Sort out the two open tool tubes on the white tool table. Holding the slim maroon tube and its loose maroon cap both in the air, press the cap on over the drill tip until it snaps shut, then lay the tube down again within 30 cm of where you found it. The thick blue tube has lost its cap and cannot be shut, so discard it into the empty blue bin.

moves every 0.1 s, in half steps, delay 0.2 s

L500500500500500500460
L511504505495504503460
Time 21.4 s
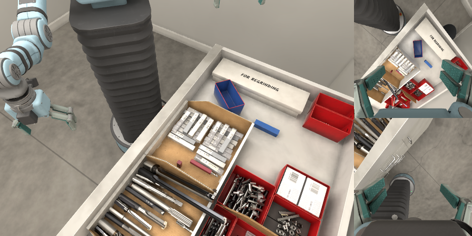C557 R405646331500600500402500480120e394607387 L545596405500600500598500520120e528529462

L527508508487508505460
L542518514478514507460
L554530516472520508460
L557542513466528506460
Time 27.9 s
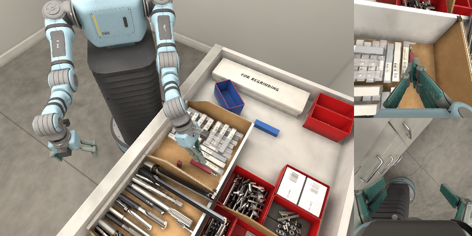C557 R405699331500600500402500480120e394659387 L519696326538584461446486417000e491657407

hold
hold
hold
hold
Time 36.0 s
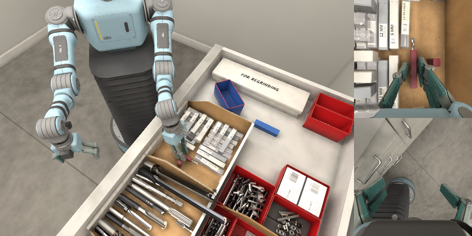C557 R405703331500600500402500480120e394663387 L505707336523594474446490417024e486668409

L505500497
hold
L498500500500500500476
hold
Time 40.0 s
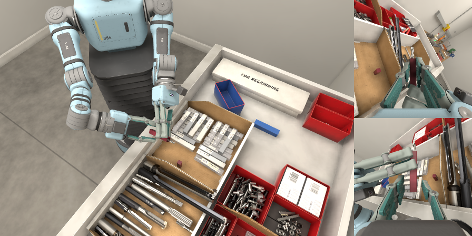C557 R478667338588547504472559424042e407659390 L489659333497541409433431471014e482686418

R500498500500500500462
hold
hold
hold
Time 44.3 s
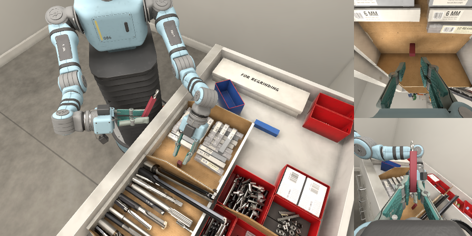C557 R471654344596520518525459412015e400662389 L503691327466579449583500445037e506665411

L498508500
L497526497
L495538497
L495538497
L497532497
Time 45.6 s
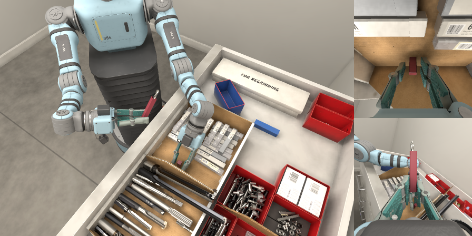C557 R471654344596520518525460412015e400662389 L501705326466579449583500445037e504669412

hold
hold
hold
hold
hold
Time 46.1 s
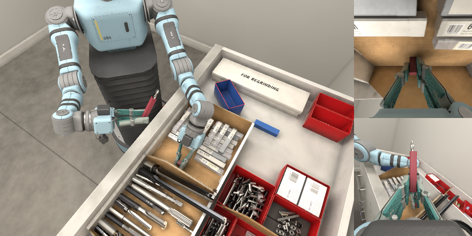C557 R471654344596520518525460412015e400662389 L501705326466579449583500445016e504669412

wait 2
L500480500
L500456502500502502500
L504434511498506508500
L508422520497512512500
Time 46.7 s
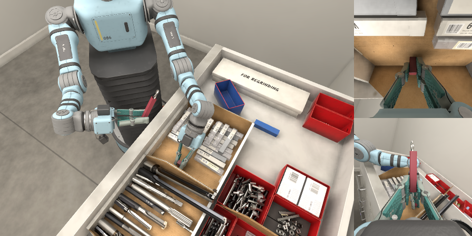C557 R471654344596520518525460412015e400662389 L501702326466579449583500445016e505668412

L510410527493518515500
L511404531488522518500
L509402533484524517500
L506400534480526514500
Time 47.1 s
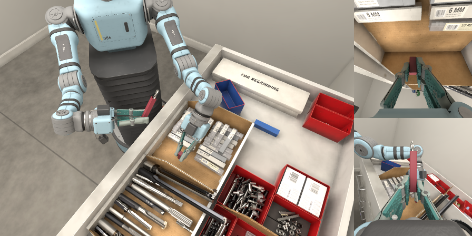C557 R471654344596520518525460412015e400662389 L502687329457575449579504439016e509665412

L502402535479526512500
L499400539475526509500
L496404542474526506500
L496404544472528506500
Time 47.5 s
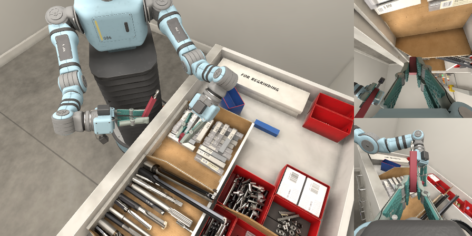C557 R471654344596520518525460412015e400662389 L504666336442563448567501426016e517660414

L493406550470530505500
L490408553468530505500
L485412556466530505500
L482416560464532504500
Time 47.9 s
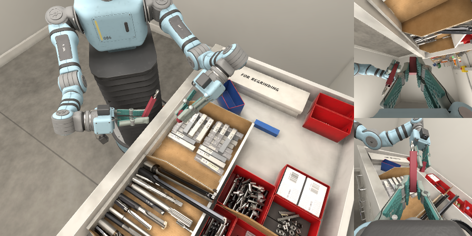C557 R471654344596520518525460412015e400662389 L503646346431550449552486416016e523656417

L476426560468532505500
L471438555472530508500
L467464537481526512500
L465488519491520514500
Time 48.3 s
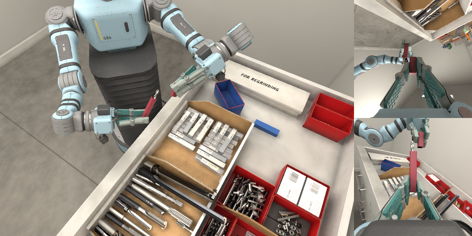C557 R471654344596520518525460412015e400662389 L499629358420537454534466413016e527653419

L470506503497512512500
L481514494
L491510494
L496502499500500502500
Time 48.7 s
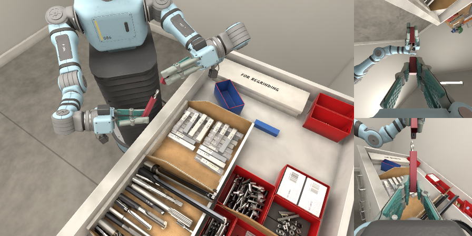C557 R471654344596520518525460412015e400662389 L492625363411527462525460412016e526656419

hold
hold
L500500500
L499504498
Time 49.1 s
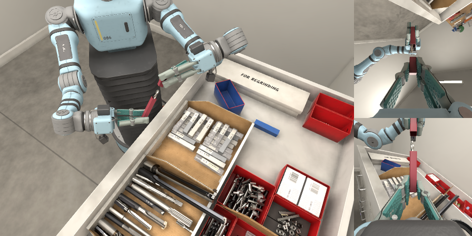C557 R471654344596520518525460412015e400662389 L491626362411525463525460412016e526657419

L497508497500500498500
L495510497
L495510497
L495508497
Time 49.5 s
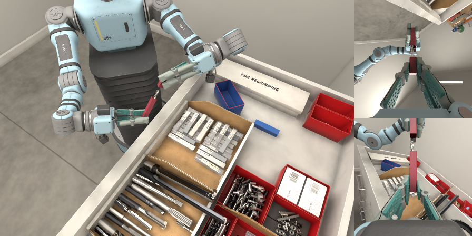C557 R471654344596520518525460412015e400662389 L490628362411526463525460412016e525658419

L495508497
L493508496
L493508494
L495508495
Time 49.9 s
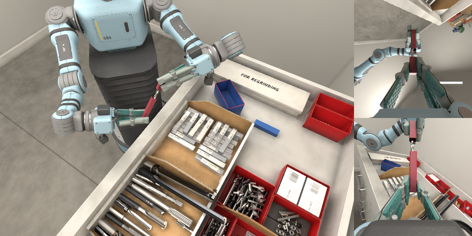C557 R471654344596520518525460412015e400662389 L489630361411526463525460412016e524659419

L495508495
L493508494
L493508494
L493506494
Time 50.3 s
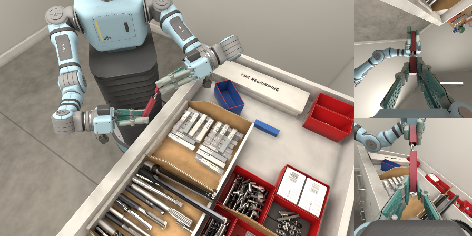C557 R471654344596520518525460412015e400662389 L488632359411526463525460412016e523660418

L493506494
L493506494
L493508494
L495508495
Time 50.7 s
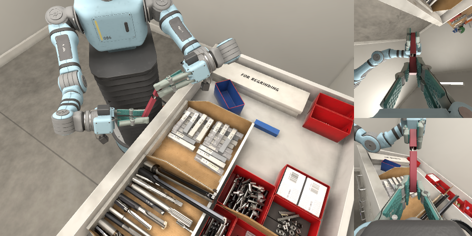C557 R471654344596520518525460412015e400662389 L487633358411526463525460412016e522661418

L495508495
L495508495
L493510494
L493510494
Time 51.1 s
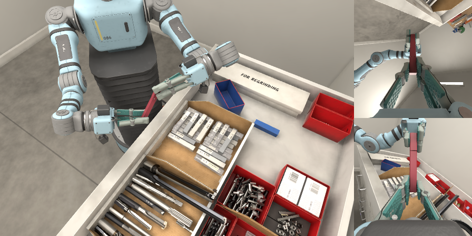C557 R471655344596521518525460412015e400662389 L486635357411526463525460412016e521662418

R503494505499500498500 L491512494
L491512494
L489514493500498498500
L490514491
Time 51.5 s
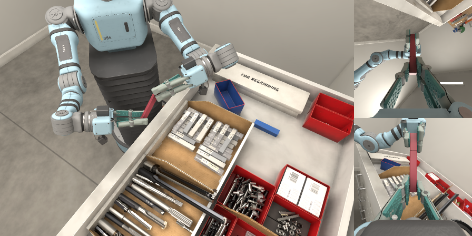C557 R470655343596521517524460412015e400663389 L485635356411525463525460412016e521663418

L490516491
L488516489
R500498500500500500500 L500498500500500500500
L501496502500500498500
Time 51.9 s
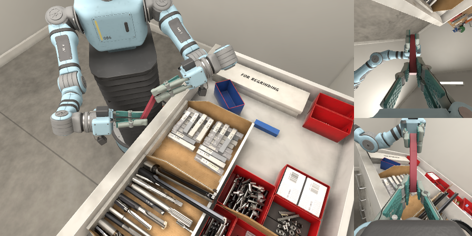C557 R470656343596521516524460412015e399663389 L485636356411525463525459412016e520664418

hold
hold
hold
L500500500
L500500500500498498500
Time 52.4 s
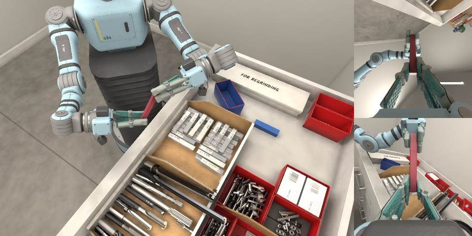C557 R470656343596521517524460412015e399663389 L485636356411526463525460412016e520663417

L500498502
L501496502
hold
L501498502
R498502500
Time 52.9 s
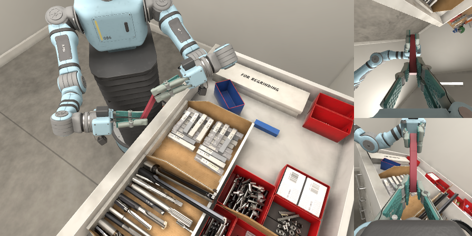C557 R470655343596521517524460412015e400663389 L485636356411526463525460412016e520663417

hold
L501498502500500498518
hold
hold
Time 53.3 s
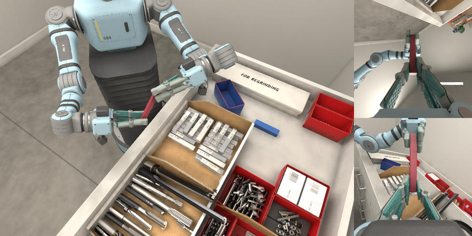C557 R470655343596521517524460412015e400663389 L485636356411526463525460412016e520663417

hold
L498500500500500502500
L497508495498504510500
L494516490495510521500
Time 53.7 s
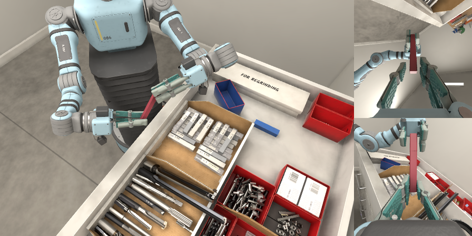C557 R470656343596521516524460412015e399663389 L485636356411527463525460412034e520663417

L491524486492516533500
L490532483488520542500
L490534483488518544500
L491532484490516543500
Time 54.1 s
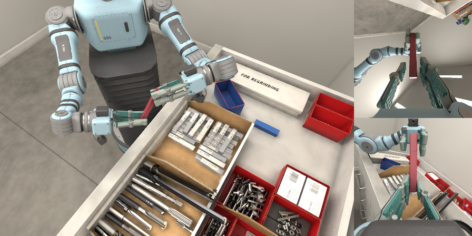C557 R470656343596521516524460412015e399663389 L484639354406512469524460412034e519666418

L493526486492514535500
L494518490494512525500
L495510495497506514500
L497506497498502508466
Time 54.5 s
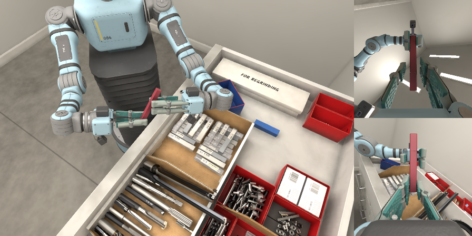C557 R470656343596521516524460412015e399663389 L482645351404480483525460412034e514667416

hold
hold
hold
hold
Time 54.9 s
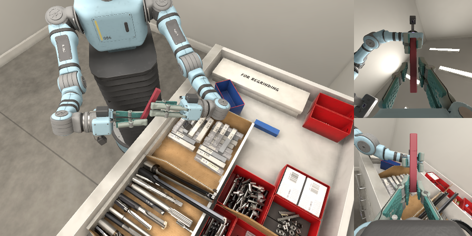C557 R470656343596521516524460412015e399663389 L481647350405471486525460412018e513664414

hold
R500498500500500500527 L500500500
hold
hold
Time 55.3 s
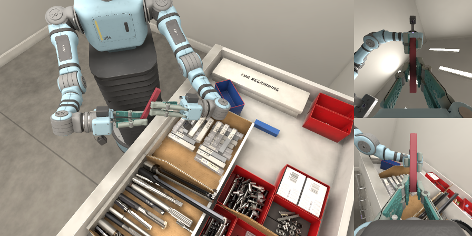C557 R470656343596521517524460412016e399663389 L481647350405472486525460412015e513664414

hold
hold
hold
R492498500
R474494498
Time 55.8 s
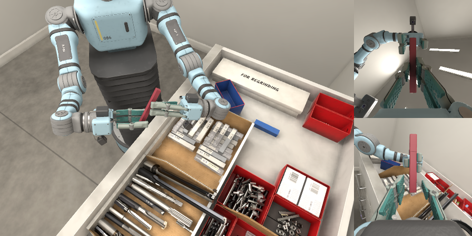C557 R470656343596521517524460412042e399663389 L481647350405472486525460412015e513664414

R455492492500502500500
R438492486498502500500
R425496477498506501500 L498504500499500494500
R419502467497512503500 L501514496498498483500
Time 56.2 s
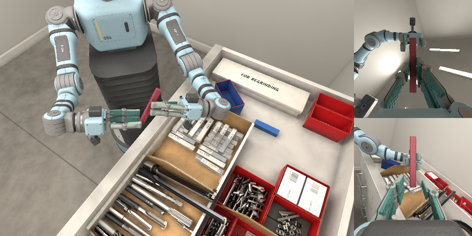C557 R461654341597521515523459412042e394663387 L481647350405472486525460412015e513664414

R415506458497516505500 L505526495498496471500
R415510458498518508500 L508538494497496458500
R423510462500518508500 L509546490497496450500
R431508468501516506500 L511554488498494444500
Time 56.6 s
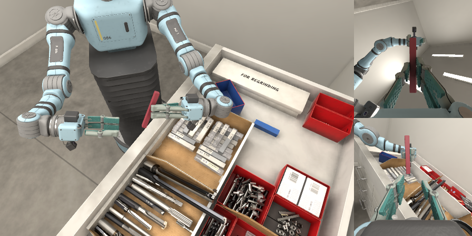C557 R444655333597525505515458410042e383663386 L482652349402491484518455413015e514660413

R444506475501514504500 L513556487497494442500
R459504482501510504500 L516556485497496440500
R474504488501506504500 L518556484499496440500
L521554482499496440500
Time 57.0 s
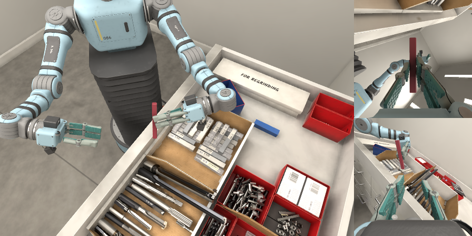C557 R432657328596528496508459409042e377663386 L484663347405526481504450414015e515656412

R498500500500502500500 L522552483499496440500
L522548483499498440500
L522546483499498440500
L522542483499498440500
